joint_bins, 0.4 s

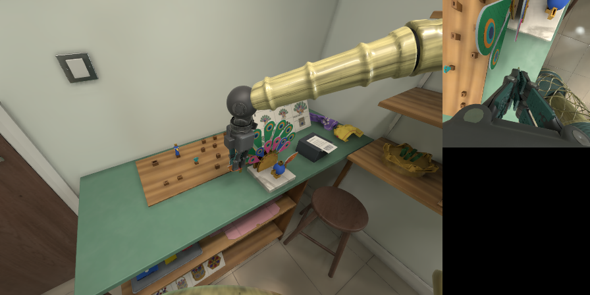R joints 133 32 54 122 -63 -64 132, 589 -59 158, 1 0 -100, -86 -50 -1, 2. Torso joints 497. Base. Head 0 39. Camera 136 -1 597, 78 0 -63, 0 -100 0

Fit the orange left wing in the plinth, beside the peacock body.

134 161 115 129 122 115 100 0 128 128 128 128 128 128
